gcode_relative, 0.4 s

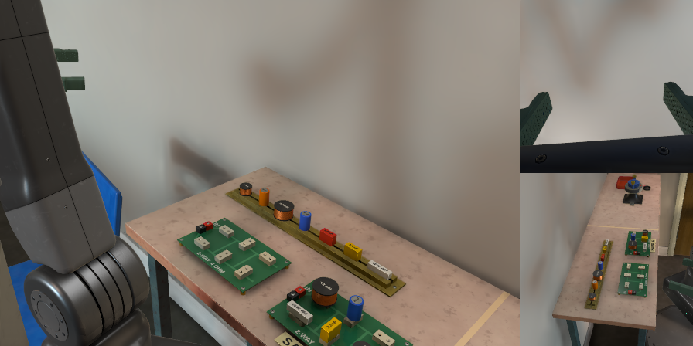R 362 170 320, 57 -82 -8, 82 56 13, 110. Camera -365 -304 563, 86 16 -47, 21 -98 4

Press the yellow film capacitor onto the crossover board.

G91 G1 X0.8 Y-27.6 Z-8.7 A11.6 B-8.3 C-3.9 S110.0
